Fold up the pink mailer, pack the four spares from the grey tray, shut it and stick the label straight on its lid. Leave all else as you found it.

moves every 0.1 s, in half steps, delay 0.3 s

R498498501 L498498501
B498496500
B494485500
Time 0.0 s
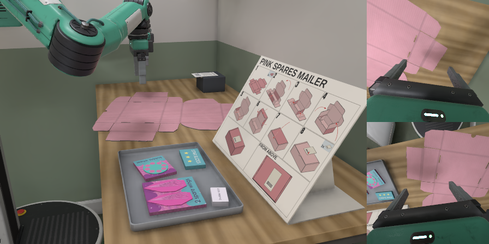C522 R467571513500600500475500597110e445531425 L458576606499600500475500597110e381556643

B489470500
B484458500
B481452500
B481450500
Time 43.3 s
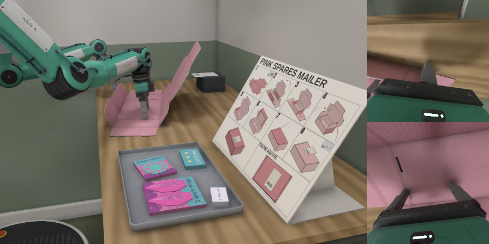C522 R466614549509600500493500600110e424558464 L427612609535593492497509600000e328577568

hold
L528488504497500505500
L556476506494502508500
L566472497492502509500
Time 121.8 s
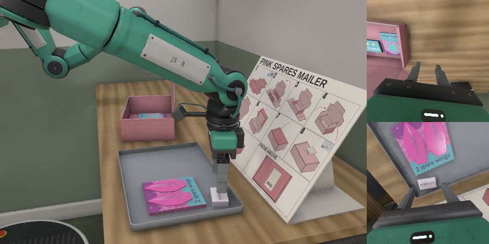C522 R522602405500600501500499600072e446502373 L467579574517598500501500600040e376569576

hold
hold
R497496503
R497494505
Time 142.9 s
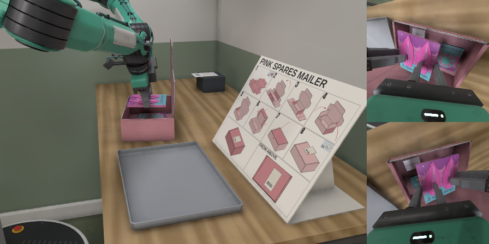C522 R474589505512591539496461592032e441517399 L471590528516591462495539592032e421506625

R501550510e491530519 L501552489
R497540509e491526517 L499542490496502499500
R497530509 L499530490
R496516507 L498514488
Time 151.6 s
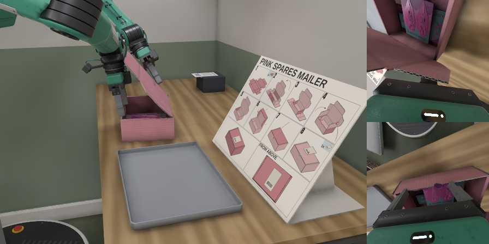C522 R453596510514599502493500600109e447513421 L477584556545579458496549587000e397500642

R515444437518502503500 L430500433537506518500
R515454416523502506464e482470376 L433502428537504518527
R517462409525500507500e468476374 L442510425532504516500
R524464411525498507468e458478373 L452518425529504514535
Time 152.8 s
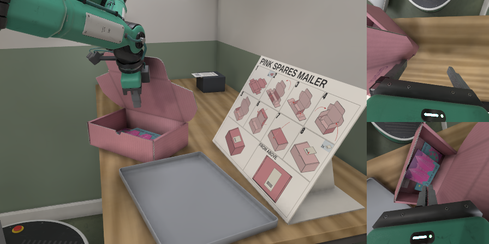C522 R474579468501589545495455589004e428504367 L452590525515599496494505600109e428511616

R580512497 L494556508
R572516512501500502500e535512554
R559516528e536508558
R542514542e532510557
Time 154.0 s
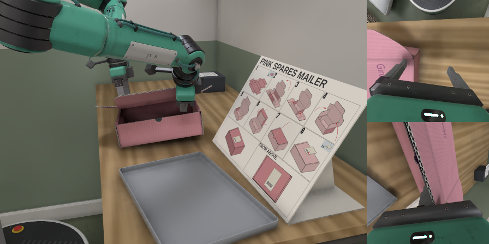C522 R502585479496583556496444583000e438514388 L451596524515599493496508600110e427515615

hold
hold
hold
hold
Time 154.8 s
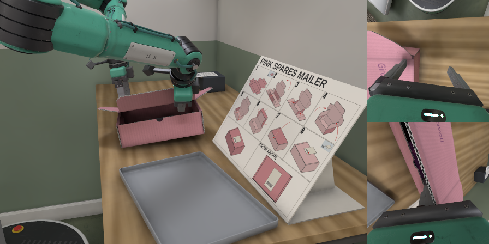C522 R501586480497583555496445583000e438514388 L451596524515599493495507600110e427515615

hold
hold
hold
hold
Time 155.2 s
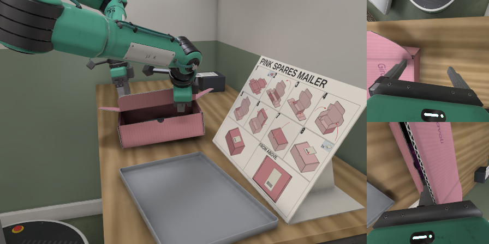C522 R501586480497583555496445583000e438514388 L452596524515599493495508600110e427515615

R502496491
R508492477
R512488463e495488483
R509488453e493486477
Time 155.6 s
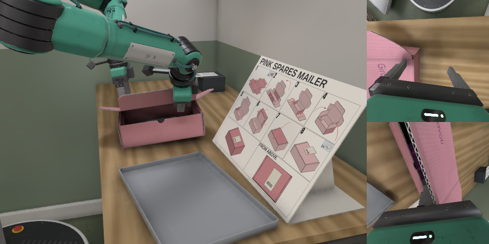C522 R501586479497584555496445583000e438514388 L452596524515599493495508600110e427515615

R505488446e489490472
R501488441e486492467 L493526511
R501488439e484492467 L493514511
R502490443 L493498512
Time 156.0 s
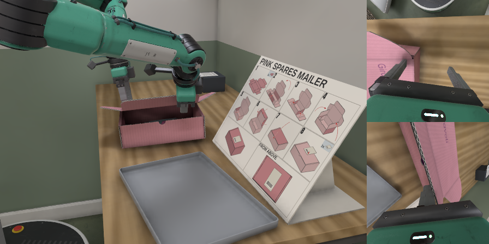C522 R503583469497584555496445584000e436511382 L452596524515599494494507600110e427515615

R498492467 L493482512
L493472512
R498498501 L493466519e506474507
L493458525
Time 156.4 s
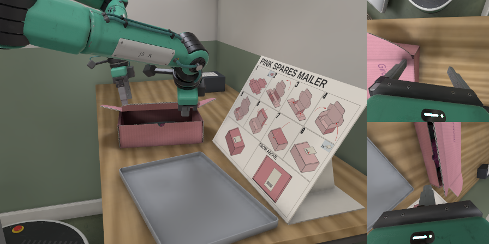C522 R504581458497584554496445584000e433510376 L452594526514599498494503600109e428513615

L493454531
L491456534
L490456536
L489458534
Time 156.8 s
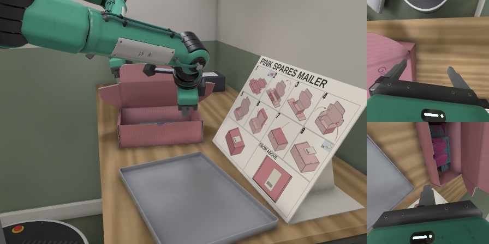C522 R504581458497584554496446584000e433510376 L450585531514599500495501600109e426507619

L494474521
L497492505
hold
hold
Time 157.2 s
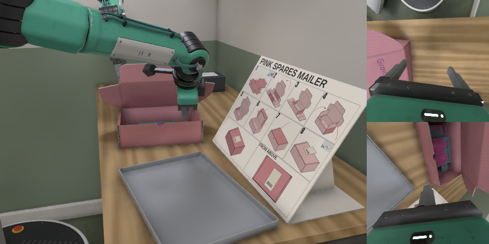C522 R504581458497584554496446584000e433510376 L449577538514599500495500600109e421502626

hold
hold
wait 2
R496500501 L496500499
hold
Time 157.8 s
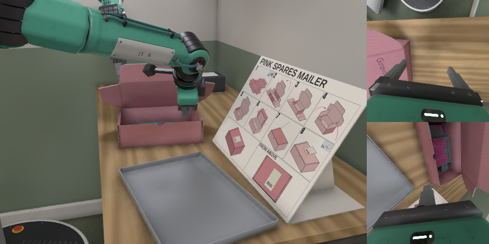C522 R504581458497584554496446584000e433510376 L449577538514599501495500600109e421502626

R496498501
hold
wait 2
Le492522500
Le479548500
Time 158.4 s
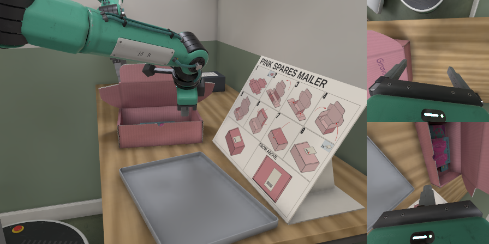C522 R503581459497584554496446584000e433510376 L448577538514599501495500600109e421502626

Le473556500
Le470558497
Le469560495
Le470560490
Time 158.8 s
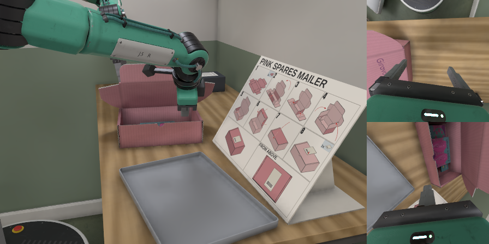C522 R503581459497584554496446584000e433510375 L448577537514599500495500600109e417510626

Le469560488
Le468560484
L498500501e467562481
Le466562477
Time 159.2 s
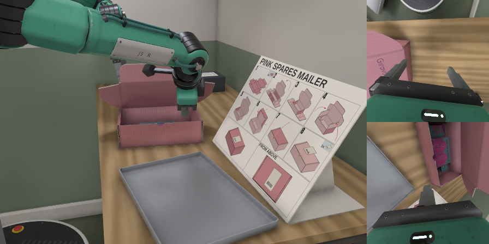C522 R503581459497584554496446584000e433510376 L448577537514599500495500600109e410523625

Le465562473
Le463562467
Le464562463
L498498501e463564459
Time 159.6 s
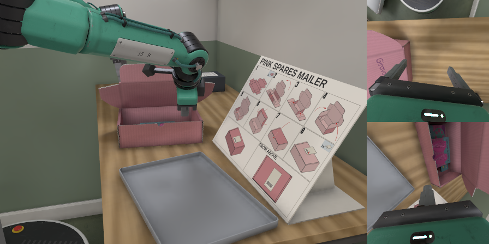C522 R503581459497584554496446584000e433510376 L448577538514599500495501600109e402537621

Le463562453
L498500501502498499500e463560446
Le472544456
hold
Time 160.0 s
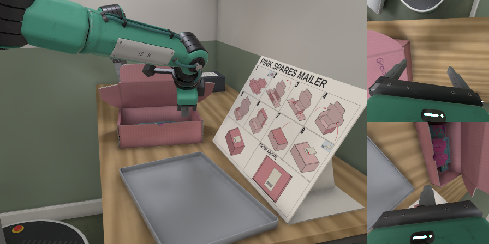C522 R503581459497584554496446584000e433510376 L448577538514599500495501600109e393551612

hold
R498500501499494496511 L500498506501500498473
R494500502496460480500 L505496538500500494500e498464549
R489500505492424467522 L511494572500502492460e482442580
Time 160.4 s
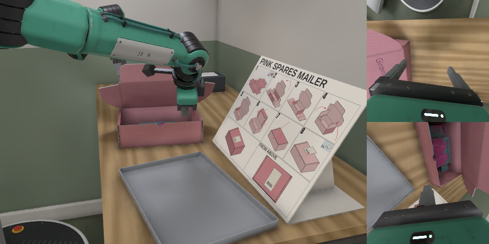C522 R503581458497584554496446584000e433510376 L448577537514599501494500600109e389556607

R488500508488408460500 L514494588501502489470e465444577
R489500505487406458532 L514494588500500487461
R490500503489406457500e520484523 L516492587500500487500
R492500502490404459525 L516492587501500489466
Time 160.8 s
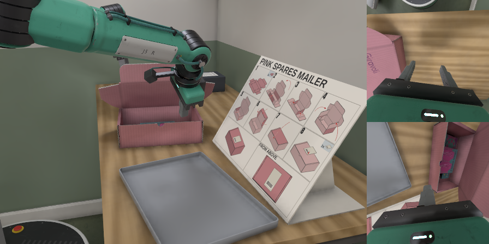C522 R502582459491588546446457572000e435509379 L451577551520598501495500600054e384547620

R492502502487404458500 L515494585501500489500
R493502504490406459500 L515494579501500489500
R492502507497404461500e506494507 L508494548
R490502509502402466500e503496503 L500496515501500498500
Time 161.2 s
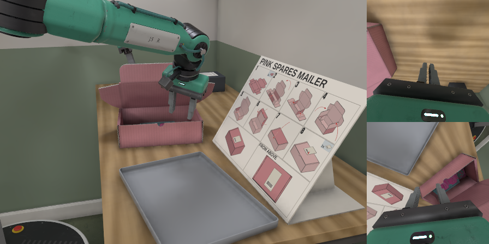C522 R501583460492595531402487516043e438506383 L455576570528596501495500600000e373533634

R491502511505402469500e502504506
R489504514508402470500e499508504
R488504514508402470500e499508504
R486504515508402470500e499510504
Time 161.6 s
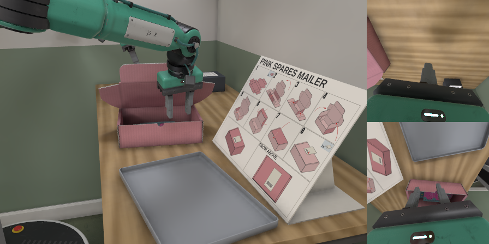C522 R499583463497596527418513444043e439506383 L456575577531595502495500600000e370528638

R485506519508400470500e503508510
R486510523507406473500
R488514537505438482500
R488522550502476493500
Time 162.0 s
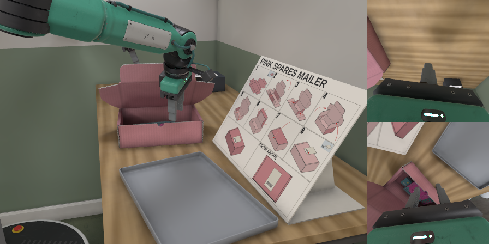C522 R497585467496595530484529406043e438507384 L456575577531595502495500600000e370528638

R490530549499494498500
R491538538496498499500
R494544523489500497500
R498546507480502496487
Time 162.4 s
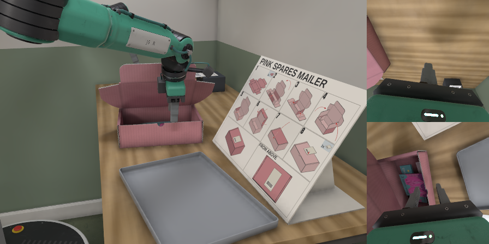C522 R495590477495595530514530406043e440511391 L456575577531595502495500600000e370528638

R498542499465500494500e524492566
R498534499456500492460
R500516500469500495500
hold
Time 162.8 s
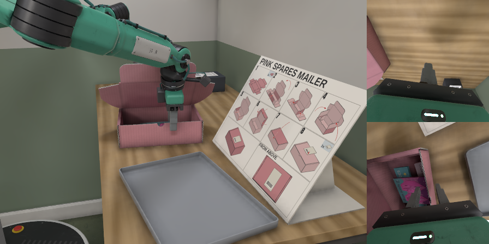C522 R494601480498599514515514402030e444513402 L456575576531595502495500600000e370528638

hold
hold
hold
R497500497
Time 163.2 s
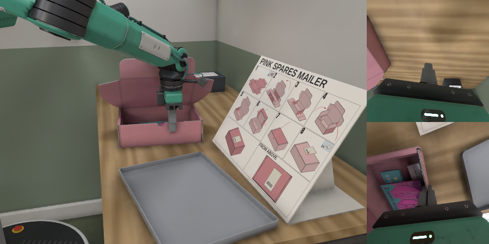C522 R494603480500600500515500401003e446511409 L456575577531595502495500600000e370529638

hold
hold
hold
hold
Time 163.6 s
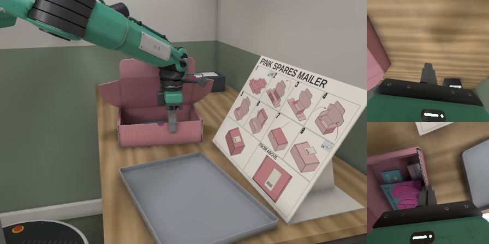C522 R494603480500600500515500401003e446511409 L456575577531595502495500600000e370529638

hold
L499496498
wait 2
L497498497
hold
R495500497500502500500
R487500498500512500500
R477500501500522500500
R471500502500528500500
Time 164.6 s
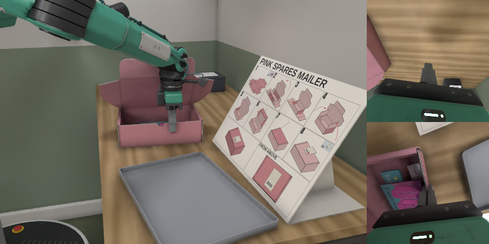C522 R494603480500600500515500401003e446511409 L456575576531595502495500600000e370529638

R470500505500528500500
R472500504500528500500
R471500507500528500500
R469500507500528500500
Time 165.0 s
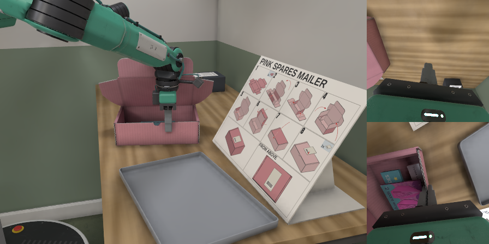C522 R490603480500600500498500400003e445512407 L456575576531595502495500600000e370529638

R471500507500528500500
R471500509500528500500e498504501
R469500509500528500500e498504501
R469500509500528500500e498506501
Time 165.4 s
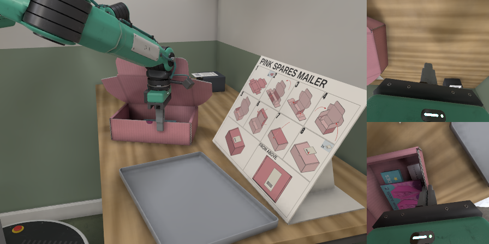C522 R484603482500600500477500403003e444514405 L456575576531595502495500600000e370529638

R469498509500528500500e499506502
R470498511500528500500
R471498513502526499500
R471498515502526499500
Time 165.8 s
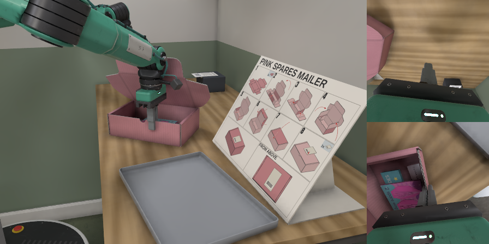C522 R477603484500600500457500410003e444514405 L456575576531595502495500600000e370529638

R471498515501528502500
R472498517501528502500
R470498517501526502500
R472498517500526500500
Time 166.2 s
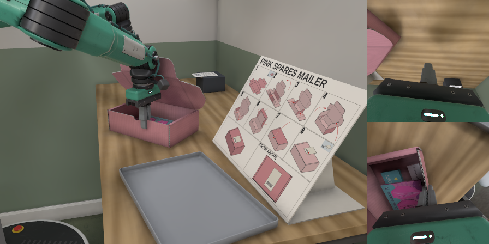C522 R471603488501600500439500420003e443516405 L456575576531595502495500600000e370529638

R472498519500526500500
R473498521500526500500
R473498521500528500500
R475498520502528499500
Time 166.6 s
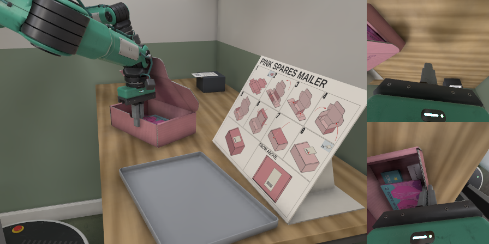C522 R466603492500600500424500435003e442519407 L456575576531595502495500600000e371529638

R473498521502526499500
R473498523501526502500e499510519
R476498524501526502500
R478498525500526500500
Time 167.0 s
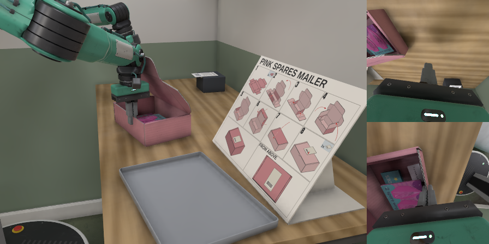C522 R460603497501600500412500453003e441523410 L456575576531595502495500600000e371529638

R478498525502528499500
R478498525502528499500
R479498527500526500500
R479498527501526502500
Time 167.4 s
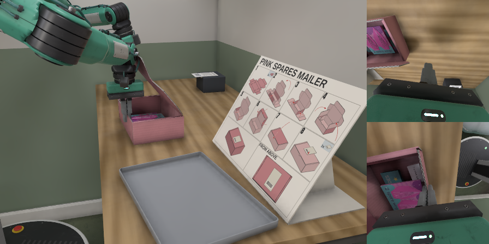C522 R455603503500600500404500472003e440525414 L456575576531595502495500600000e371529638

R481498527500524500500
R490498516502516499500
hold
R497498497
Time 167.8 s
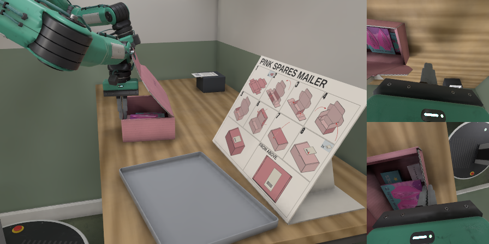C522 R451603509500600500400500492003e439529420 L456575576531595502495500600000e371529638

hold
hold
R498498499500500500500
hold
